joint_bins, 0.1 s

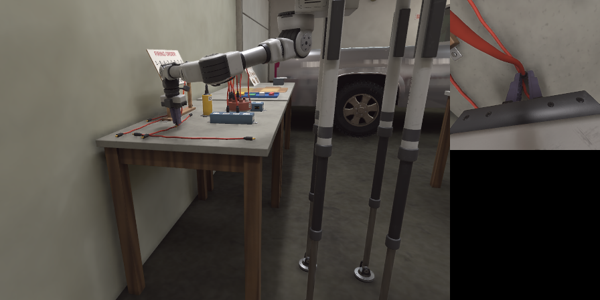R joints -52 78 93 97 -84 -85 59, 754 -3 830, -3 -13 -99, -97 24 0, 14. Torso joints 664. Base. Camera 195 1185 1102, 26 -92 -31, -97 -26 -3

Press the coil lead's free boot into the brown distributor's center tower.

128 128 128 128 128 128 128 0 128 128 128 128
